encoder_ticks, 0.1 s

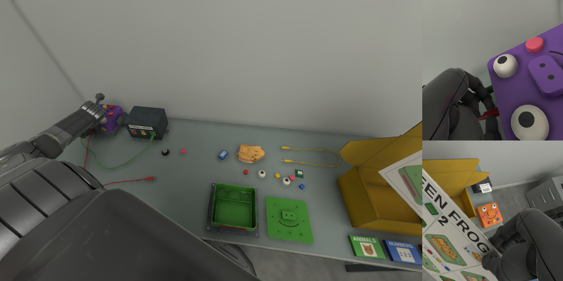R joints 161 67 -114 98 -80 115 -125, 318 -405 572, -19 11 -97, 84 -49 -23, 0, tips 16 41 124, 21 54 126, 3 51 124, -13 49 122, -27 51 108. L joints -10 64 4 62 25 -68 109, 243 793 33, 15 14 -98, 46 -89 -5, 0, tips 15 -36 105, 19 -57 109, 7 -45 63, -10 -43 56, -22 -41 51. Torso joints 379. Base. Head 30 52. Camera 55 38 664, 53 31 -79, 50 -87 0
3879,2813,753,3165,1143,3362,622,0,16,41,124,21,54,126,3,51,124,-13,49,122,-27,51,108,1933,2771,2095,2758,2337,1278,3287,0,15,-36,105,19,-57,109,7,-45,63,-10,-43,56,-22,-41,51,379,0,0,2048,2390,2639

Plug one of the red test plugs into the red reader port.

3879,2811,753,3164,1144,3362,621,0,16,70,109,19,33,116,4,44,121,-13,47,121,-28,51,108,1933,2771,2095,2756,2338,1280,3285,2,16,-35,105,19,-59,109,7,-45,63,-11,-42,57,-21,-41,51,379,0,0,2048,2390,2639
